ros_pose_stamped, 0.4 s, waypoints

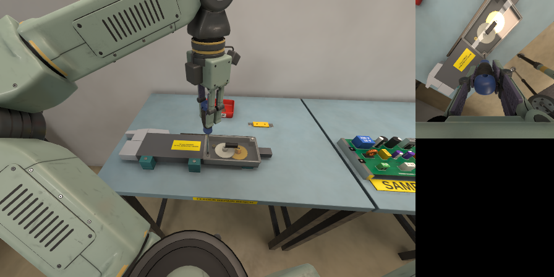R 546 -121 219, 0 0 -100, -93 -37 0, 31. Base. Head -17 45. Camera 234 -24 458, 68 -21 -71, -29 -96 0
pose: {position: {x: 0.5464, y: -0.1205, z: 0.2189}, orientation: {x: 0.827, y: -0.563, z: -0.002, w: 0.001}}
gripper: {position: 0.0305}
base: {forward: 0.0000, left: 0.0000, turn_left: 0.000}
head: {pan: -0.296, tilt: 0.786}

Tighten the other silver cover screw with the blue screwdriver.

pose: {position: {x: 0.5475, y: -0.1207, z: 0.2196}, orientation: {x: 0.992, y: -0.128, z: -0.001, w: -0.002}}
gripper: {position: 0.0005}
base: {forward: -0.0001, left: 0.0008, turn_left: 0.000}
head: {pan: -0.289, tilt: 0.776}
